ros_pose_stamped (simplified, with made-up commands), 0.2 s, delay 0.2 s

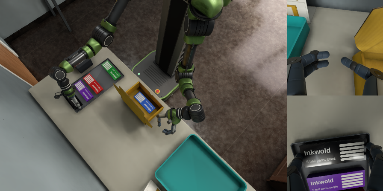R 770 -109 815, 14 -8 -99, -9 -99 7, 126, tips 0 -87 138, 12 82 141, -12 83 141. L 514 439 902, 72 -2 -69, -2 -100 1, 26, tips 0 22 130, 12 -21 130, -12 -22 130. Base. Camera 708 470 1943, -24 -22 -94, -72 70 2
right_pose: {position: {x: 0.7699, y: -0.1092, z: 0.8154}, orientation: {x: 0.996, y: -0.044, z: 0.073, w: 0.036}}
right_gripper: {position: 0.1261}
right_thumb: {thumb_x: 0.0000, thumb_y: -0.0870, thumb_z: 0.1379}
right_index: {index_x: 0.0115, index_y: 0.0820, index_z: 0.1411}
right_middle: {middle_x: -0.0115, middle_y: 0.0828, middle_z: 0.1410}
left_pose: {position: {x: 0.5135, y: 0.4385, z: 0.9021}, orientation: {x: 0.919, y: -0.009, z: 0.394, w: 0.007}}
left_gripper: {position: 0.0264}
left_thumb: {thumb_x: 0.0000, thumb_y: 0.0222, thumb_z: 0.1299}
left_index: {index_x: 0.0115, index_y: -0.0210, index_z: 0.1304}
left_middle: {middle_x: -0.0115, middle_y: -0.0217, middle_z: 0.1305}
base: {forward: 0.0000, left: 0.0000, turn_left: 0.000}

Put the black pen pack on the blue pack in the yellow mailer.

right_pose: {position: {x: 0.7689, y: -0.1074, z: 0.8121}, orientation: {x: 0.997, y: -0.042, z: 0.071, w: 0.011}}
right_thumb: {thumb_x: 0.0000, thumb_y: -0.0729, thumb_z: 0.1450}
right_index: {index_x: 0.0115, index_y: 0.0741, index_z: 0.1450}
right_middle: {middle_x: -0.0115, middle_y: 0.0728, middle_z: 0.1460}
left_pose: {position: {x: 0.5146, y: 0.4383, z: 0.9015}, orientation: {x: 0.919, y: -0.010, z: 0.394, w: 0.007}}
left_gripper: {position: 0.0269}
left_thumb: {thumb_x: 0.0000, thumb_y: 0.0221, thumb_z: 0.1299}
left_index: {index_x: 0.0115, index_y: -0.0209, index_z: 0.1307}
left_middle: {middle_x: -0.0115, middle_y: -0.0220, middle_z: 0.1310}
base: {forward: 0.0000, left: -0.0001, turn_left: 0.000}
